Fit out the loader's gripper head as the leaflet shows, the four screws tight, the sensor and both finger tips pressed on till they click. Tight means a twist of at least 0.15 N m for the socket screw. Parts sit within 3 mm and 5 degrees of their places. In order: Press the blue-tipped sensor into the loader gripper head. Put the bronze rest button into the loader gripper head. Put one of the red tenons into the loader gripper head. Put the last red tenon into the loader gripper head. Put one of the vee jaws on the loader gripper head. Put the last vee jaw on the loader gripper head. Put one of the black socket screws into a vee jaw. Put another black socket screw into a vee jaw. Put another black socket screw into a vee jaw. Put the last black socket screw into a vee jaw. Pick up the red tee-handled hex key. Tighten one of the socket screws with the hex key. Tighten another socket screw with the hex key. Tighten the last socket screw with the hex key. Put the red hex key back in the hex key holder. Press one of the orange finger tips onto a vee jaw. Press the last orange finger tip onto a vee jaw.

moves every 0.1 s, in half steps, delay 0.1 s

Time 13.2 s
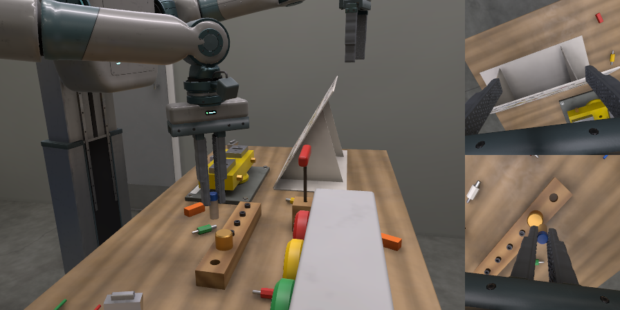C516 R489564415501600500404501473015e409487388 L583514520500600500453500411128e550458598

R496468665502518501500e577498518
R495476666502518501500e589502525
R495480666502518501500e599506532
R495486666502518501500e610508540
R496488668502518501500
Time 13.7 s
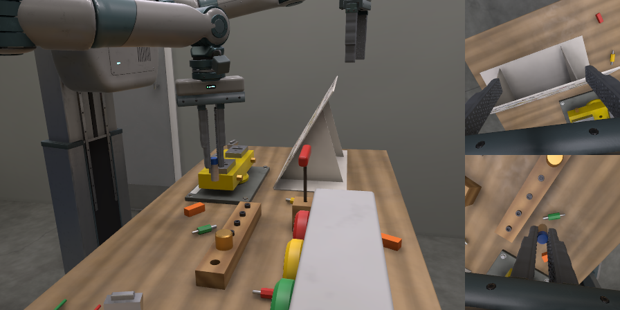C516 R488559443500600500401500483015e421486391 L583514520500600500453500411128e550458598

R495494669500516500500
R495496669500516500500
R495500669501516498500
R495504666503516500500
R494508664503516500500e626522602
